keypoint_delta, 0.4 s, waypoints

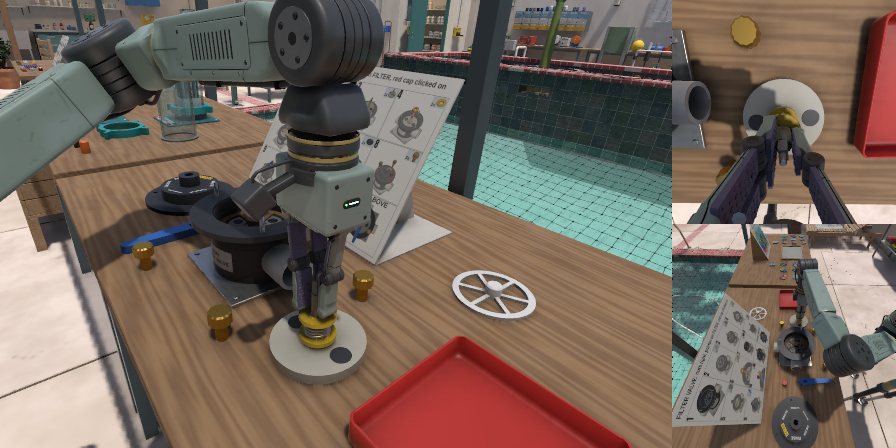R -9 256 343, -1 100 0, 62 0 -78, 14. Camera 331, 1 45 89, 100 -3 0

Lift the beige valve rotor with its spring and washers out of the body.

R500499500487500516512500484
